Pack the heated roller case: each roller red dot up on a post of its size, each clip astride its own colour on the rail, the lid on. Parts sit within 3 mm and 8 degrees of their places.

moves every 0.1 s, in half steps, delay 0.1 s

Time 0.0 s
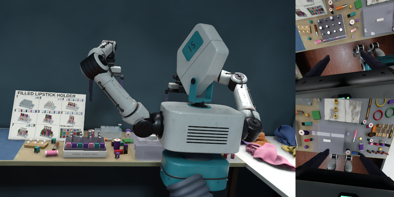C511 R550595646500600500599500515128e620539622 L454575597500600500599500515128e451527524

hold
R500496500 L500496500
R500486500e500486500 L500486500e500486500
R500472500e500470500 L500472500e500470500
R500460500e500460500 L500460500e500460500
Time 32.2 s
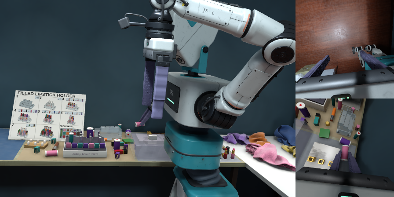C511 R497633718453588493467489594027e573568662 L506542425500600500483500599128e578494424

R422472426509464462500
R420478426511464462500
R420478428513462462500
R420476430517462464500
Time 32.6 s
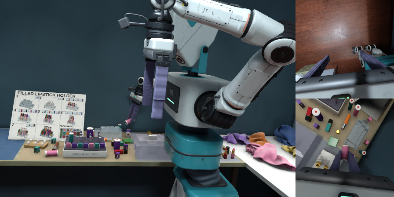C511 R480625702481598492441495581027e557556669 L505542425500600500483500599128e578494424

R418476432523462469500
R416478434529460475500
R414478436531460479500
R414478436533462481500
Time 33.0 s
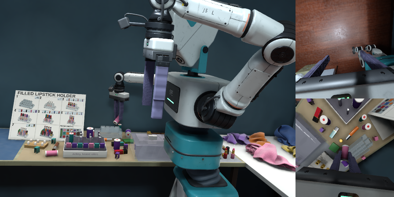C511 R461620686506599508419500559026e532551671 L505542425500600500483500599128e578494424

R412478435536462483500
R408482435538460485500e385488455 Le498500500
R406482435536460487500
R404482437538460491500
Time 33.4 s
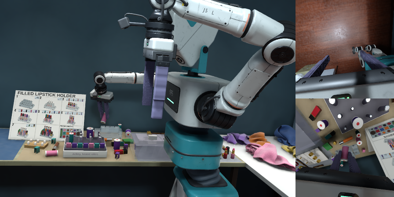C511 R442616672513592538405500532026e506549663 L505542425500600500483500598128e578494424

R404492435540460495500
R402502435540460499500
R404512435536462501500
R414518442532466503500e436512424
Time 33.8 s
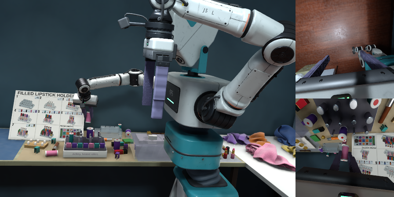C511 R420614657501575566400500502026e485549647 L505542425500600500483500599128e578494424

R427520450528470503500
R449514467520478505500
R471508479510488504500
R486504492504494502500
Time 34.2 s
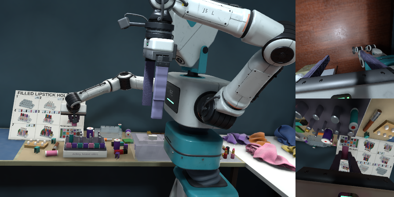C511 R404617646484559579402500480026e474553632 L505543425500600500483500599128e578494424

hold
hold
hold
hold
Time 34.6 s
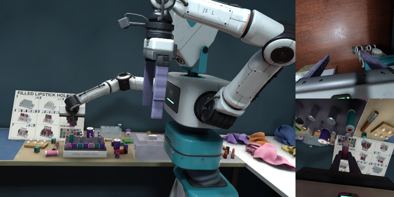C511 R402618645481557580403500477026e473553631 L505542425500600500483500598128e578494424

R500516500
R502534498502500500500
R502544498
R500544498
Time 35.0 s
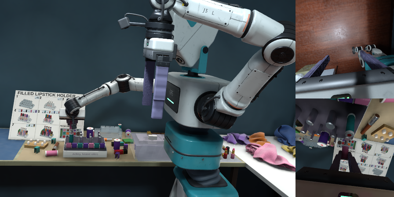C511 R403623645482557580403500478026e472555630 L505542425500600500483500598128e578494424

R500542500
R500538500
R500532500
R500524500500500500512
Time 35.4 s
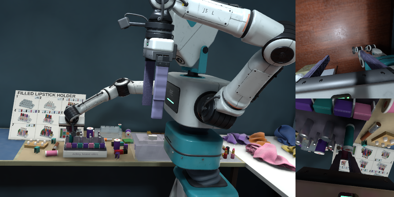C511 R403632644482557580403500478026e472560628 L505542425500600500483500599128e578494424

R500514500
R500510500
hold
hold
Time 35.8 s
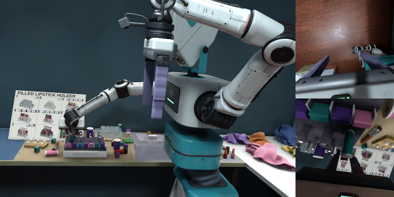C511 R403635645482557580402500478038e471563626 L505542425500600500483500599128e578494424

hold
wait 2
R500474500
R502446500
R510422506496508500500e505456522
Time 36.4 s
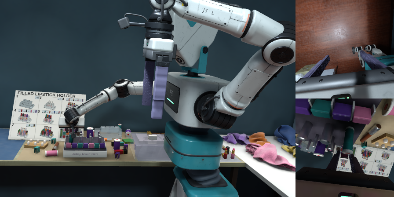C511 R402631644481557580403500478038e472561627 L505543425500600500483500599128e578494424

R520414515490520498500e509450522
R537444525482536497500e509468518
R553484534476550497506e504490510
R557504536474556499500
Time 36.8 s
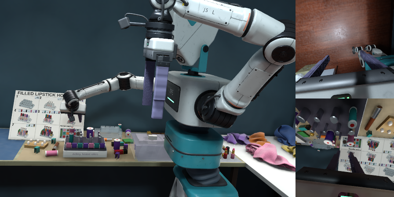C511 R409617649498565576400499498038e473553632 L506543425500600500483500599128e578493424

R555506534474556503500
R555508534476556507500
R555508534478556509500
R551508531478556511500
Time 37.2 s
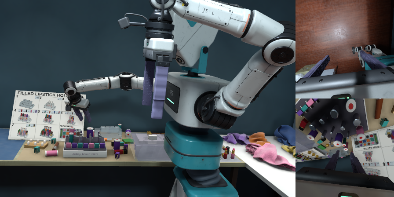C511 R421618656524579556408500540044e476553636 L505542425500600500483500598128e578494424

R549506531478556515500
R547504531479554517500
R547504531481554519500
R543506531483556522500e556494556
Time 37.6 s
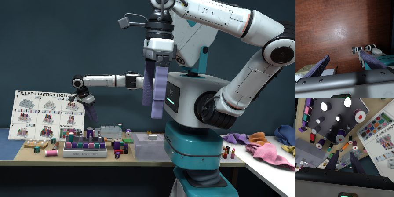C511 R432620663532590529434500575044e483553646 L505542425500600500483500599128e578494424

R541506533485556522500e562492554
R541504533489556524500
R541504533491556526500
R539504535493554526500
